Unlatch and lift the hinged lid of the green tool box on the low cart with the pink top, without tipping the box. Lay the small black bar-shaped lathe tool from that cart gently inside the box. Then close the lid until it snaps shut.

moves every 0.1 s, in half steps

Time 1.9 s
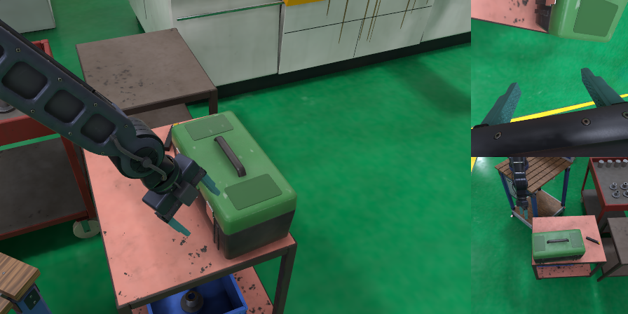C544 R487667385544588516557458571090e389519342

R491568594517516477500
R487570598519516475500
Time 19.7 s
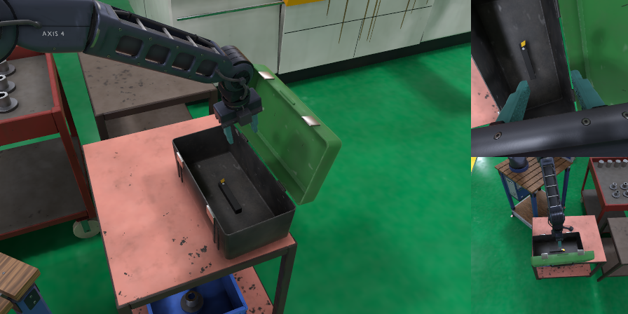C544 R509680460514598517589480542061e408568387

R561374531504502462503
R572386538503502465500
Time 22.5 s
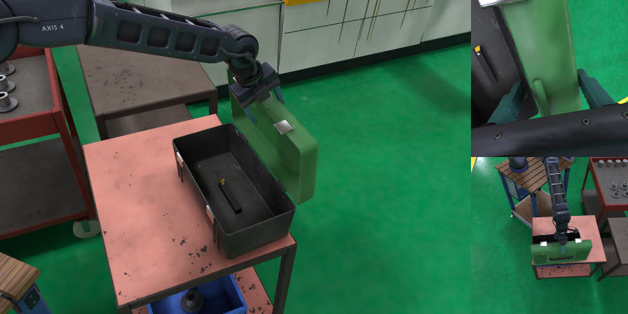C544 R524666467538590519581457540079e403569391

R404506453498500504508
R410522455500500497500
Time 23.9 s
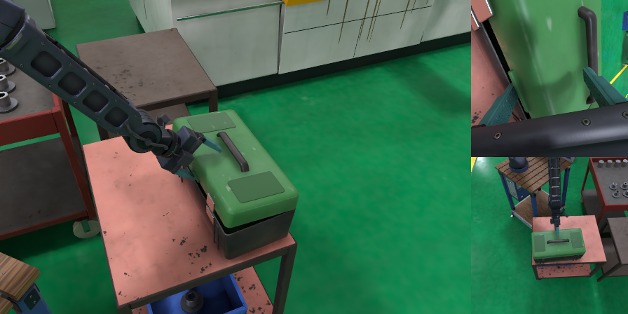C544 R485696449562572531565431532095e381554394

R471536485
R473536485
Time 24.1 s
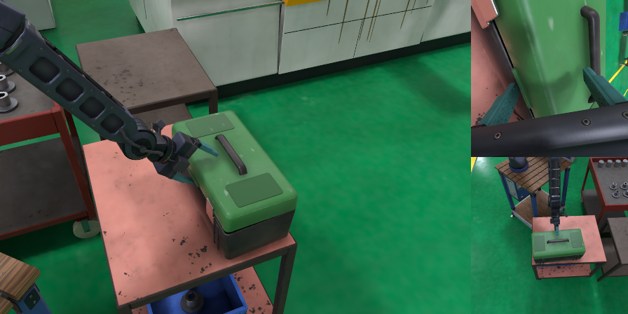C544 R483699447563571531564429531095e381555395

R480534490
R488532494
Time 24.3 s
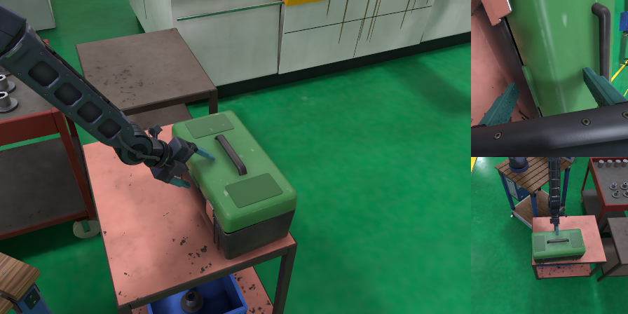C544 R481702446563571531564429531095e382556395

R493526498
R496524498
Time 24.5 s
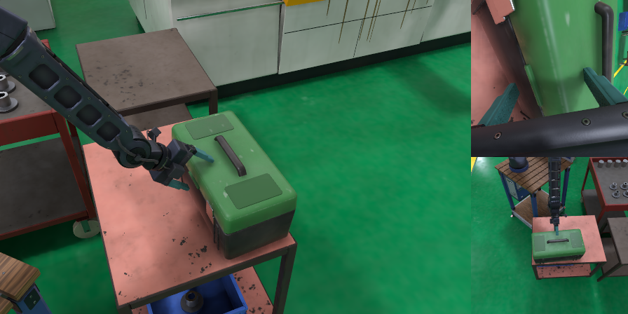C544 R480703446564570532563429531096e382557396

hold
R497514500
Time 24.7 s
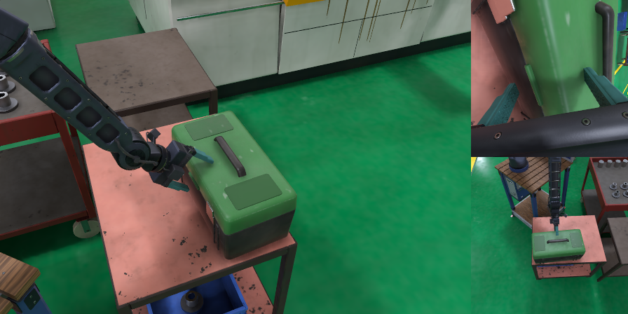C544 R480704446565569532562428530097e382558396

hold
hold
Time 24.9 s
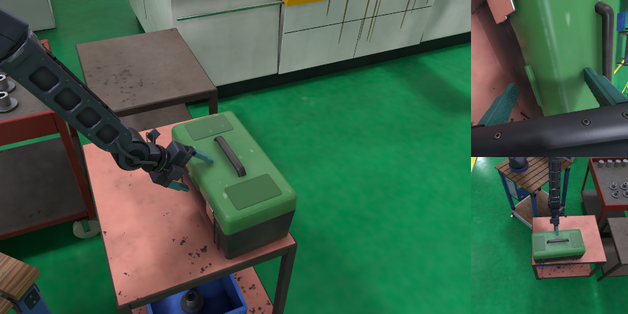C544 R480704446565569532562427530097e382558396

R488500494
R476482488496500505505
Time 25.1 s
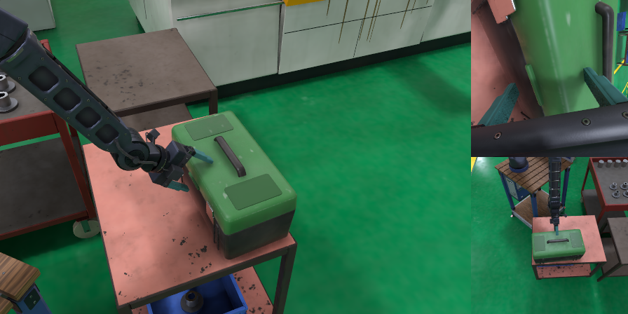C544 R480704446565569532562428530096e382558396

R459456479
R448428474498500504513
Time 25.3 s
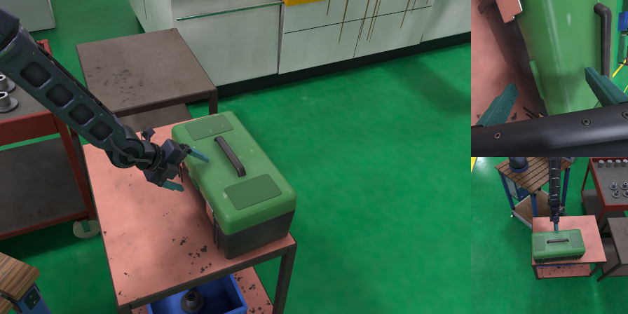C544 R476700444564570531563429531107e380555395

R440412470
R437410470
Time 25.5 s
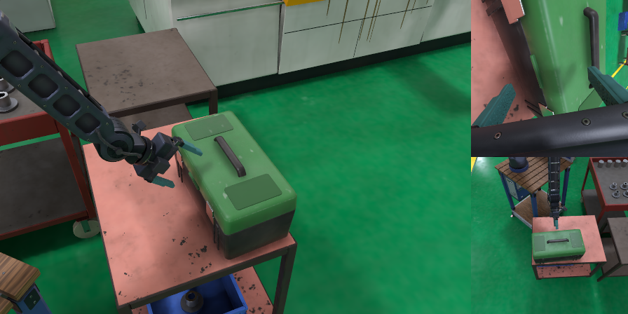C544 R472694442564570531563429531108e375548391

R447424473
R459442479
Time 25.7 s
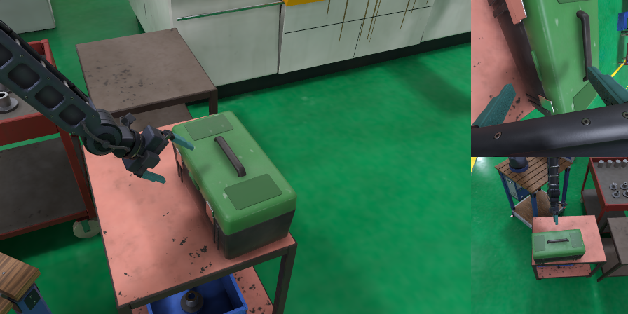C544 R467686439563571531564429531108e370541388

R476466488
hold
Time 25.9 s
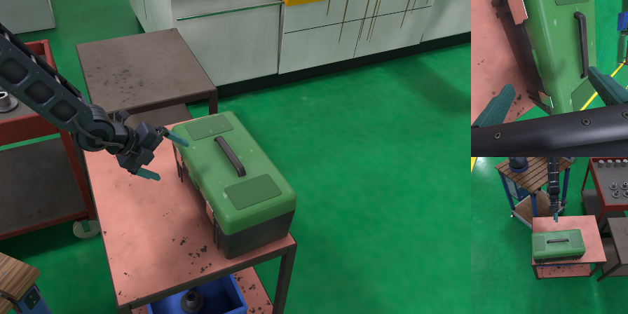C544 R464683438563571531564429531108e367538386

hold
hold
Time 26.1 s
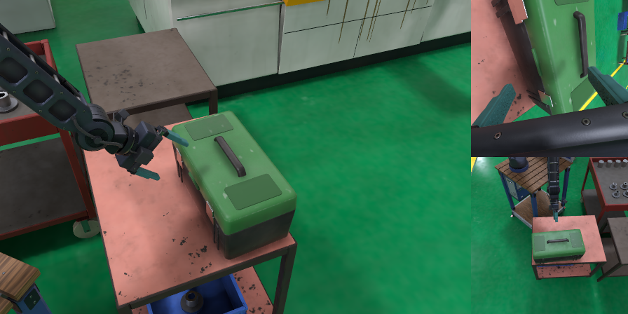C544 R464683438563571531564429531108e366538385

hold
hold
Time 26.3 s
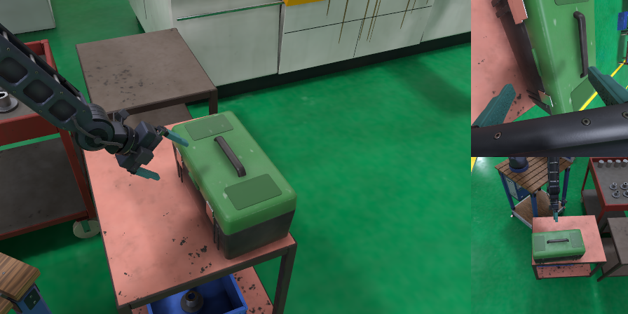C544 R464683438563571531564429531108e366538385

hold
hold
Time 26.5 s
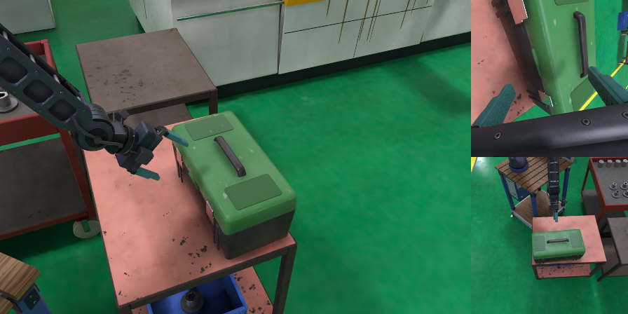C544 R464683438563571531564429531108e366538385

hold
hold
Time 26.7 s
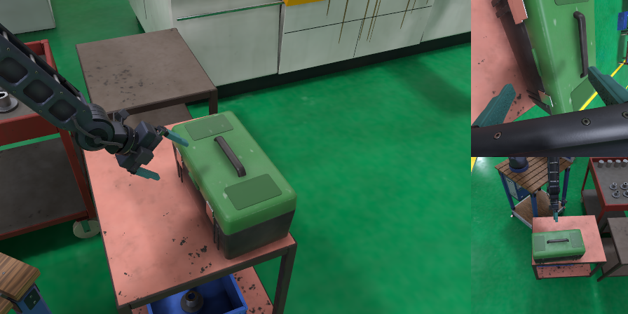C544 R464683438563571531564429531108e366538385

done
